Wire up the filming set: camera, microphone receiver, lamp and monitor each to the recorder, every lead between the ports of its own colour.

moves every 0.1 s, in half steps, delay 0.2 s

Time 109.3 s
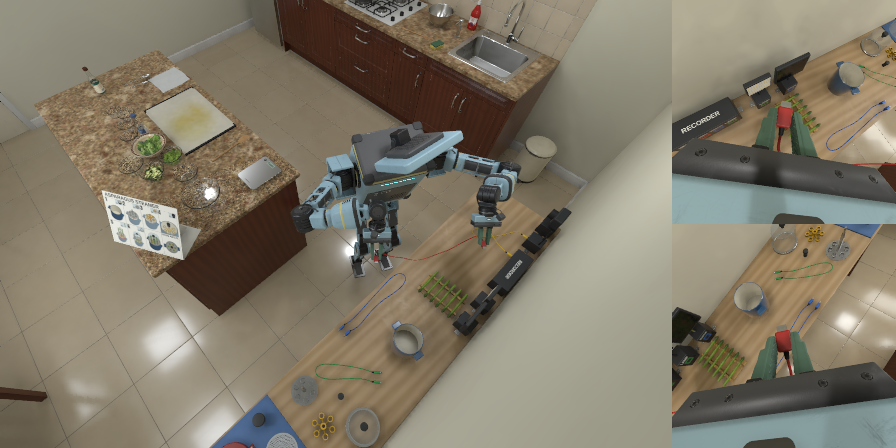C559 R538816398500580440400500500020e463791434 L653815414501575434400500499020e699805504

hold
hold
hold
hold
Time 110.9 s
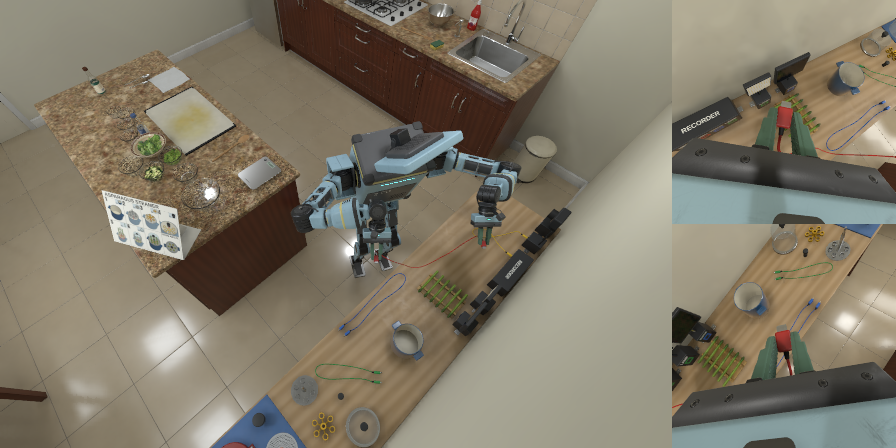C559 R538816398500580440400500500020e463791434 L653815414501575434400500499020e699805504

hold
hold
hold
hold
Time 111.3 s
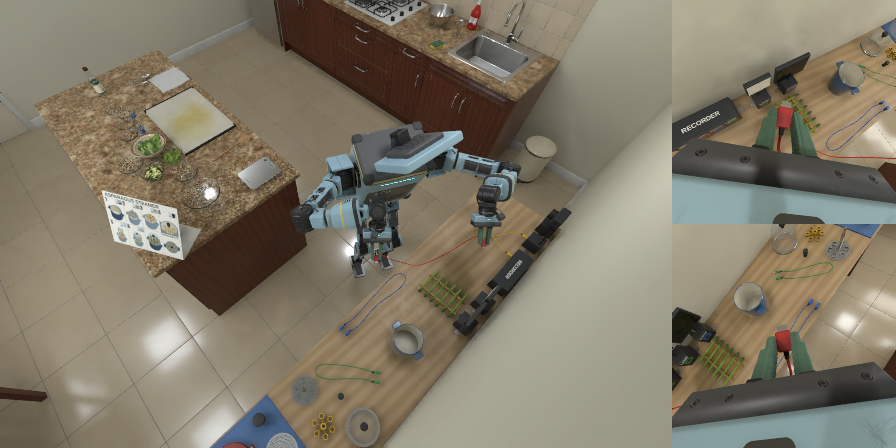C559 R538816398500580440400500500020e463791434 L653815414501575434400500499020e699805504

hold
B500500501
B499503509
B498509524
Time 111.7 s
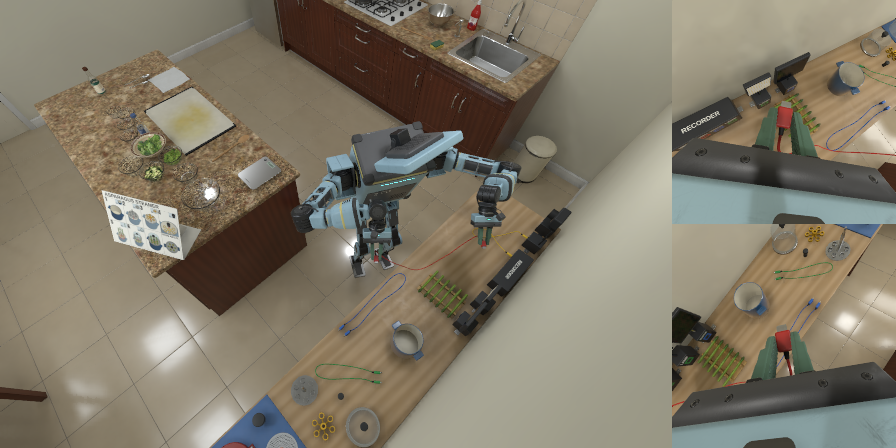C559 R538816398500580440400500500020e463791434 L653815414501575434400500499020e699805504

R504498502 B496516541
B494522555
B492525564
B492526567
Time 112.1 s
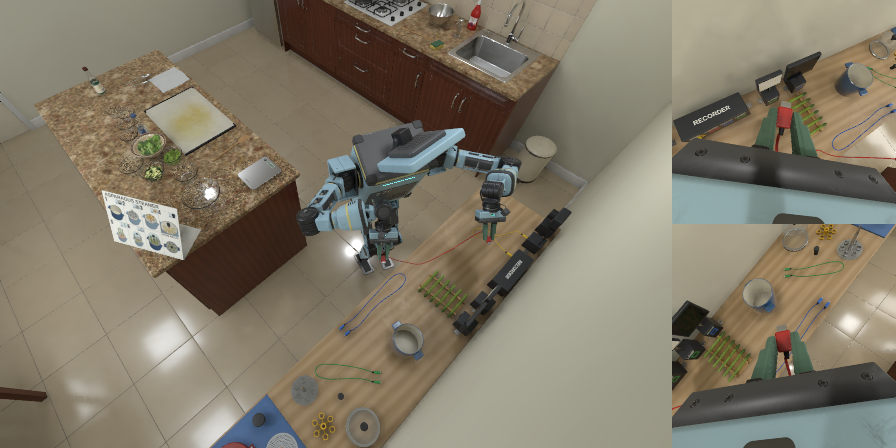C559 R549816398505580440400501493020e472791430 L663815422505576435400500492020e703805515

B492525566
B493523560
B494519549
B496513534
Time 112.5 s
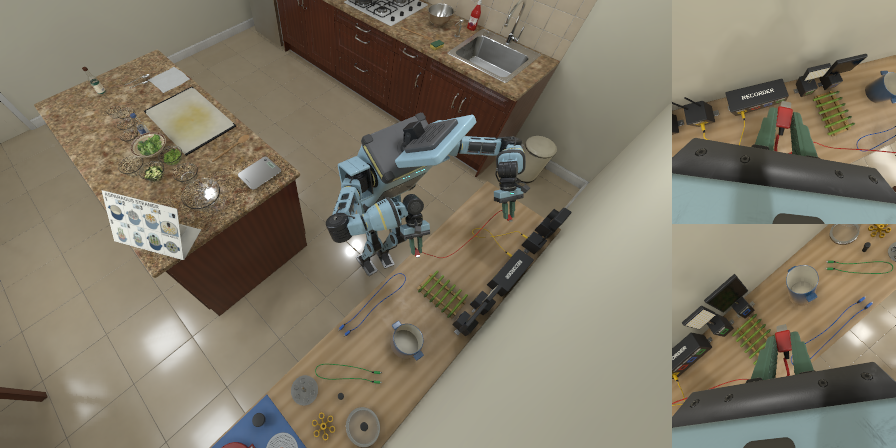C559 R585816406516580442403500474020e503791421 L692815451517575437404500473020e713805549

B498506517
B500503510
B501506518
B502513534
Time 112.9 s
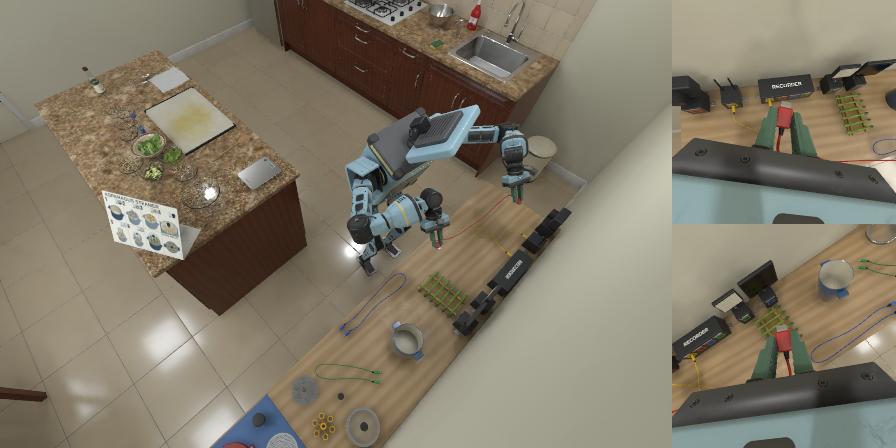C559 R604815414522580444407500464020e521791419 L706815470524575439407500463020e715805570

B502520550
B502524561
B502527568
B502526568
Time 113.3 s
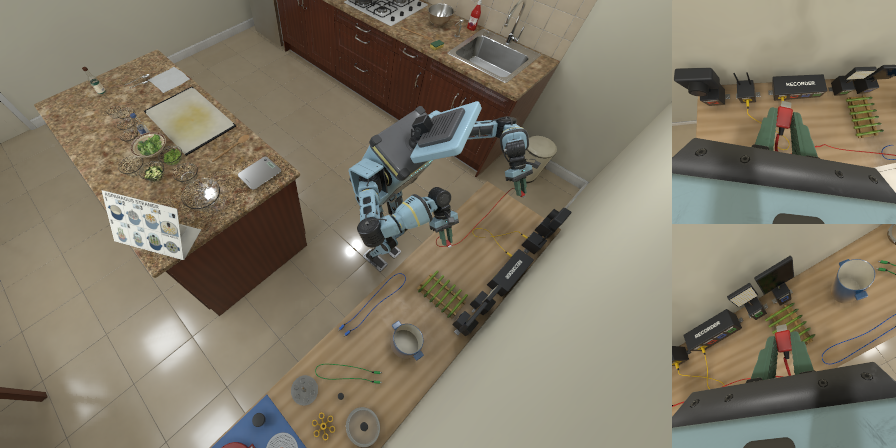C559 R624816420529580447412500453020e545791417 L718816488531576442412500452020e717805593

B502524564
B502521555
B502516542
B501510525
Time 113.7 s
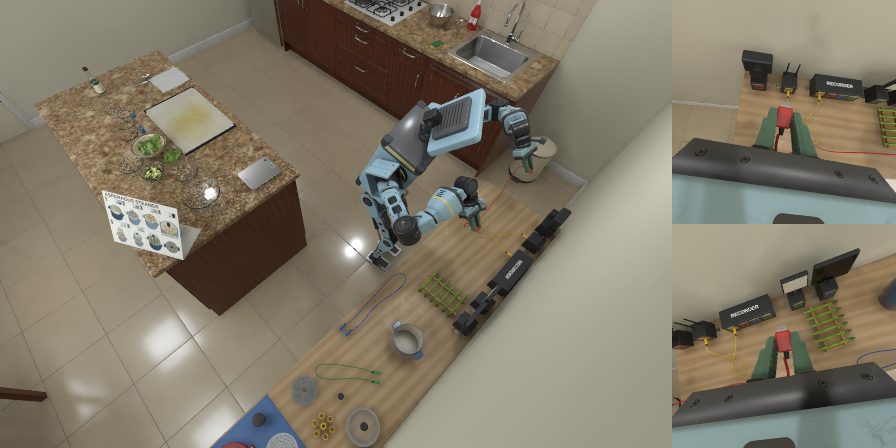C559 R653816436537580453421500438020e572791418 L734816519541575448422500438020e715805618

hold
hold
hold
hold
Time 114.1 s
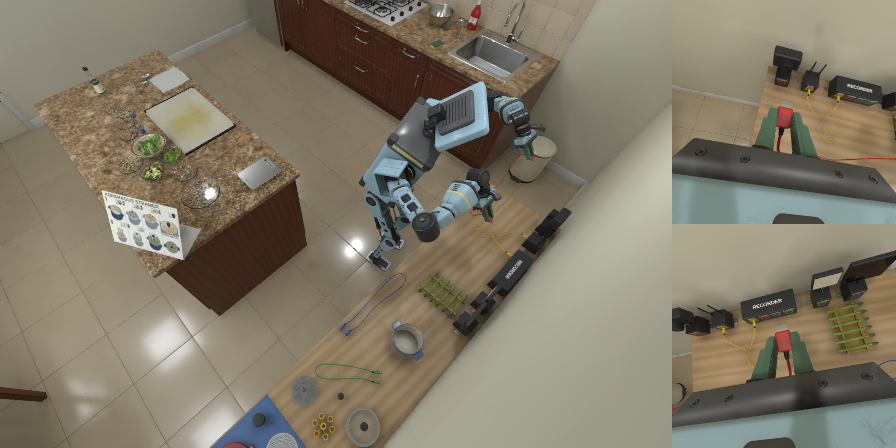C559 R666816446541580456427500432020e587791421 L740816536545575452427500431020e712805632

hold
hold
hold
hold
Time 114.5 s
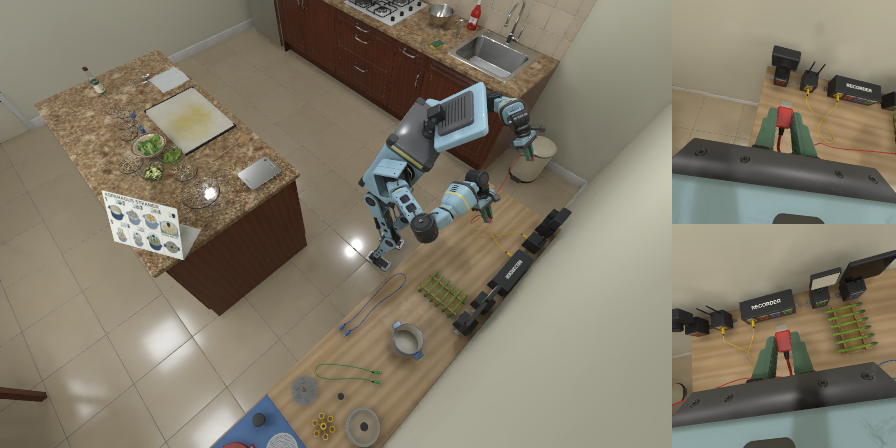C559 R666816445541580456427500432020e586791421 L740816535545575452427500432020e712805632

hold
hold
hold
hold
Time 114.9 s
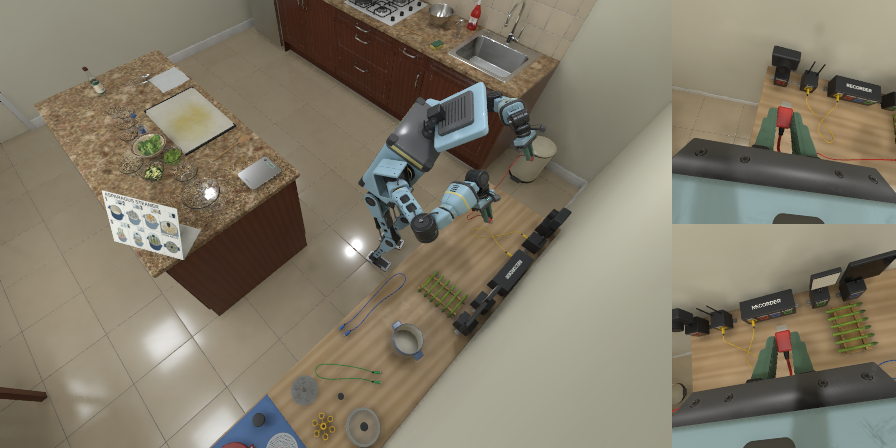C559 R666816445541580456427500432020e586791421 L740815535545575452427500432020e712805632

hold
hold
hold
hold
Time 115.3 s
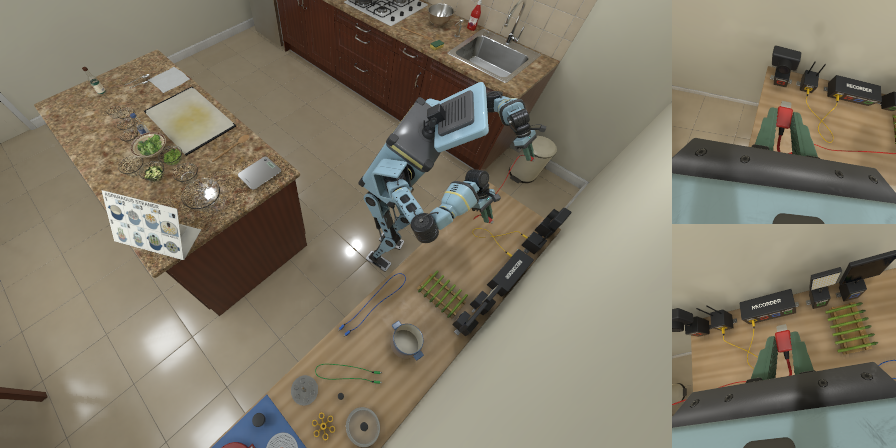C559 R666816445541580456427500432020e586791421 L740815535545575452427500432020e712805632

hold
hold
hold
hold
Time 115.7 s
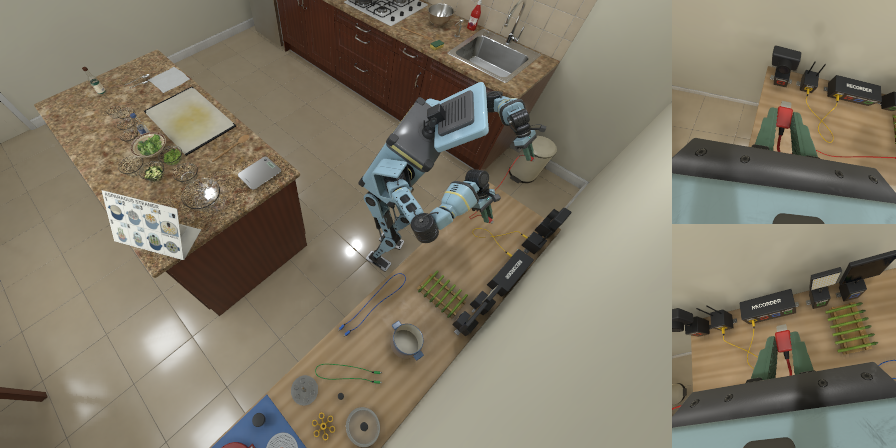C559 R666816445541580456427500432020e586791421 L740815535545575452427500432020e712805632

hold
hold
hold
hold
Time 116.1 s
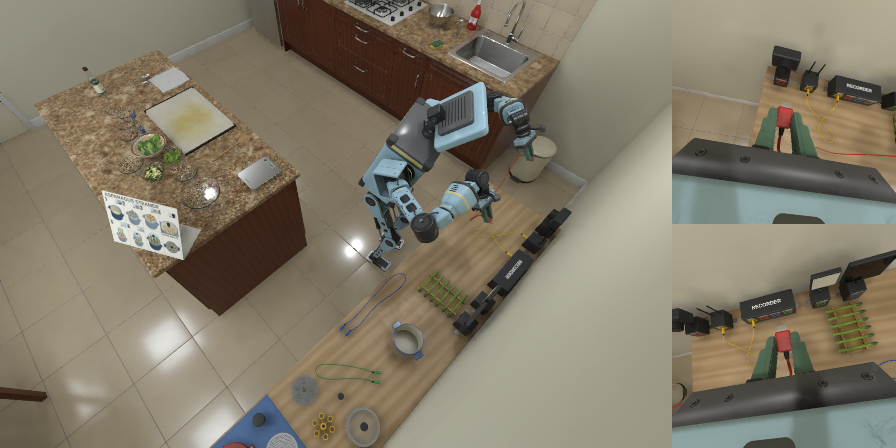C559 R666816445541580456427500432020e586791421 L740815535545575452427500432020e712805632

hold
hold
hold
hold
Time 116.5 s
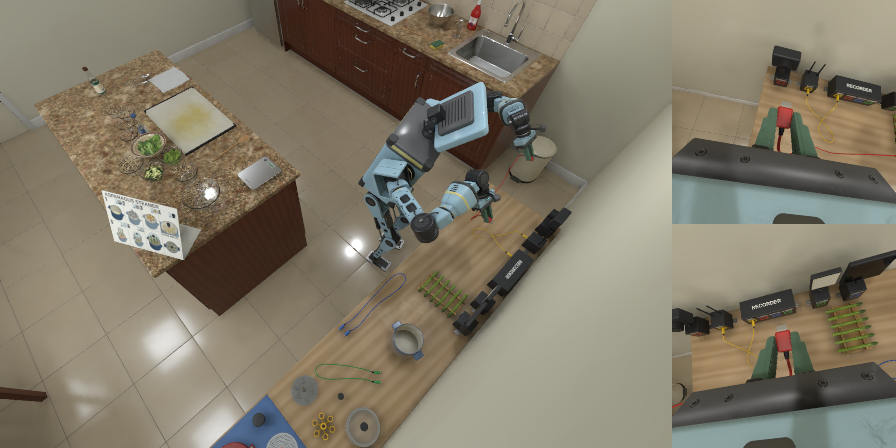C559 R666816445541580456427500432020e586791421 L740815535545575452427500432020e712805632

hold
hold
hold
R512526502 L508526490
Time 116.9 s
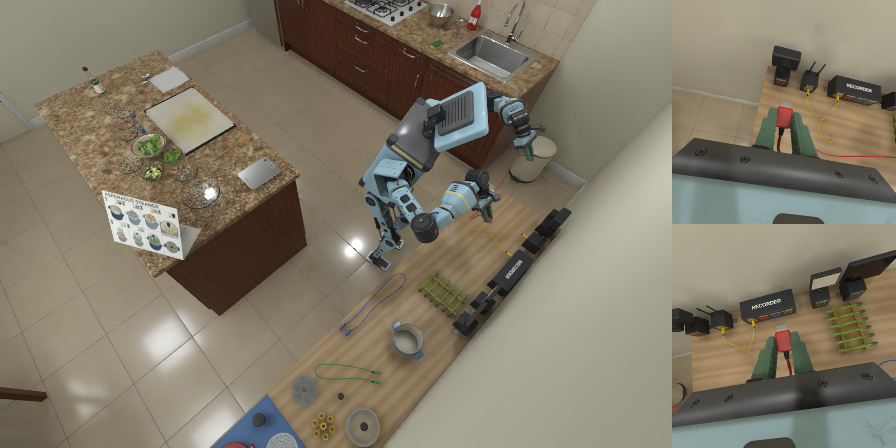C559 R666816445541580456427500432020e586791421 L740815535545575452427500432020e712805632

R526556504 L518556480
R542586506 L528586472502500502500
R550598506502498502500 L534598466
R552606509 L534606464
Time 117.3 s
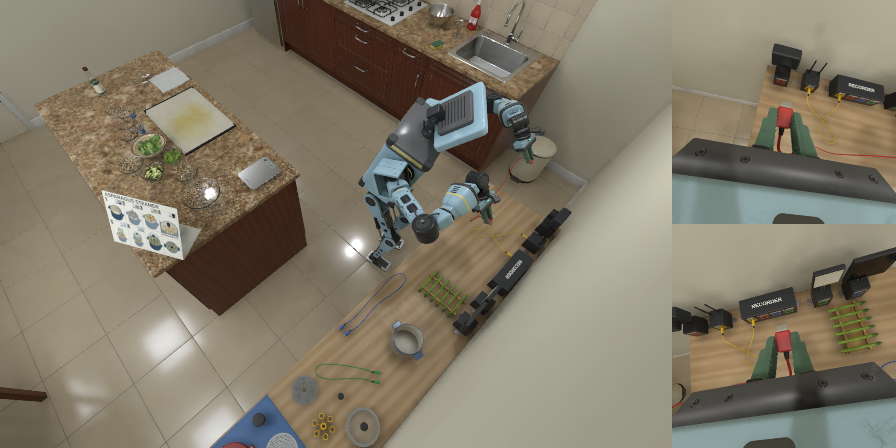C559 R668821446541580456427500432020e589793421 L741821533545576452427500431020e713808631

R550606508e542544508 L534608464500498500500e506540478
R550606508e542542512 L534606464
R550606508 L534606464500500502500
R552606509502498500500 L534606464502500502500
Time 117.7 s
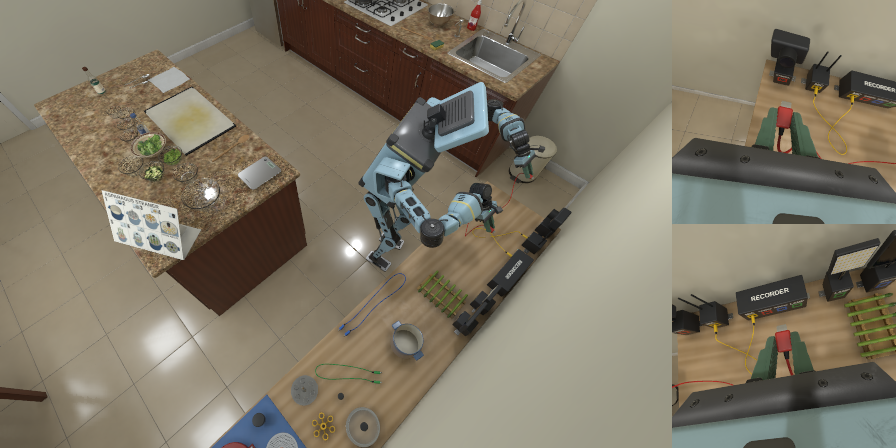C559 R679843448540581457427500431020e597803422 L749843526545576453428500431020e714817627

R550608508502498502500 L534608464
R550602504 L534602464
R548596500e538544524 L534594464
R546586490500498500500 L534584462500500500500
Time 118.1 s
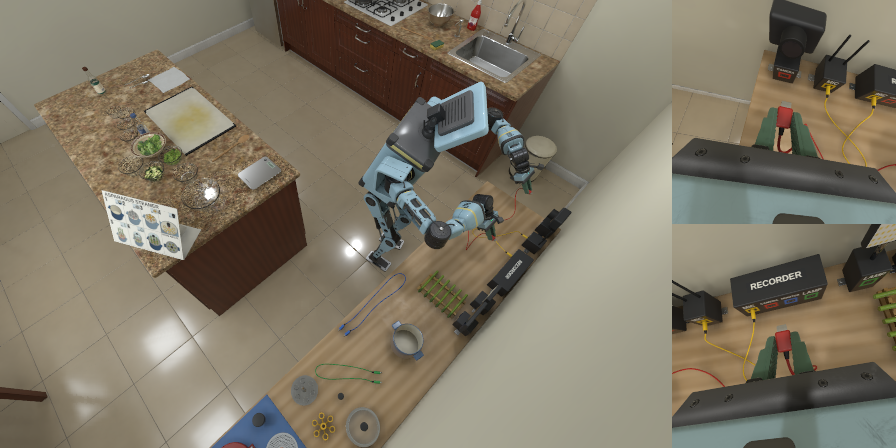C559 R690866450540582458428500431020e607814426 L756866518544578454428500431020e715826619

R544576482 L534574462
R540564472 L534562462
R538556468 L534556464
R536548464 L536548464
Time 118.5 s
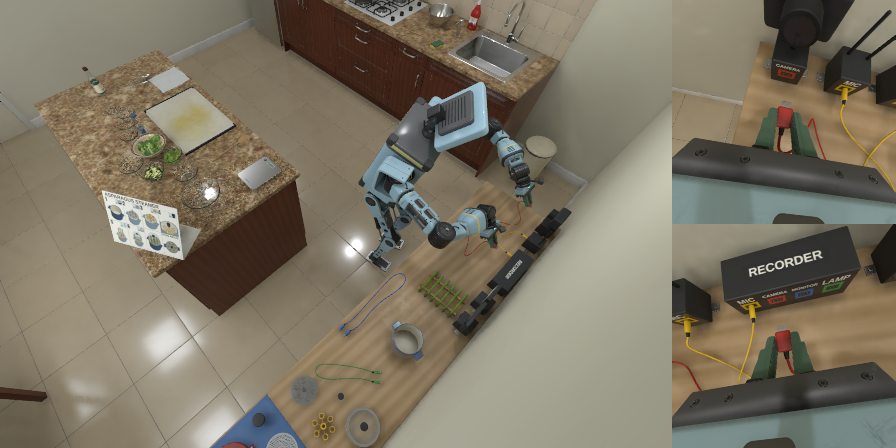C559 R699885448540582459428500430020e614824431 L763885511544578455428500431020e714835608

R532544464 L534544464
R528536470 L528536470
R520528478 L520526478500498500500
R510514488500500500500 L512514488
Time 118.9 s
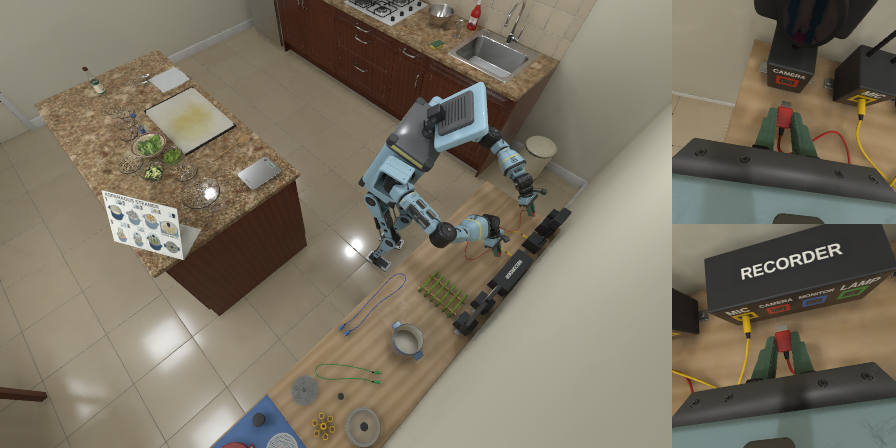C559 R707896442540582459428500430020e617830434 L771896503544578455428500431020e712840596

R504504494
hold
R500500500
hold
